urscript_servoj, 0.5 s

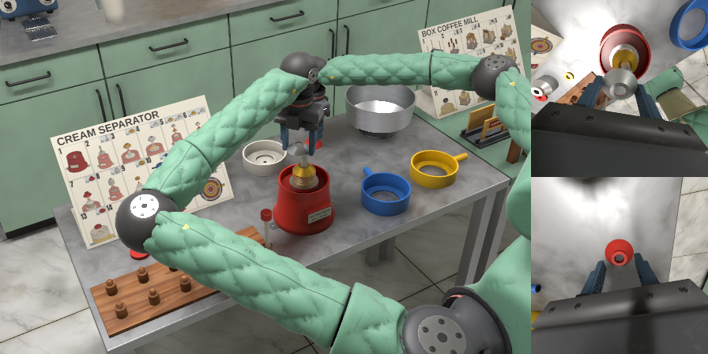R joints 104 20 -112 64 -71 80 -53, 992 -109 50, 0 0 -100, 100 5 0, 50. L joints 105 40 -85 108 -75 101 19, 708 116 232, -1 1 -100, -78 -63 0, 58. Torso joints 461. Base. Camera -319 736 1046, 71 -36 -60, -48 -88 -3
servoj([1.8087, 0.3566, -1.9535, 1.1228, -1.2452, 1.3968, -0.9215]) # right
rq_move(138) # right
servoj([1.8318, 0.6962, -1.4756, 1.8805, -1.3042, 1.7597, 0.3252]) # left
rq_move(120) # left
set_torso([0.461])
set_base([0.000, 0.000, 0.0000])

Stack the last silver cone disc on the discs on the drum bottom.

servoj([1.8092, 0.3569, -1.9535, 1.1240, -1.2454, 1.3964, -0.9208]) # right
servoj([1.8118, 0.6673, -1.4820, 1.8764, -1.3254, 1.7372, 0.3446]) # left
rq_move(143) # left
set_base([0.000, 0.000, -0.0001])
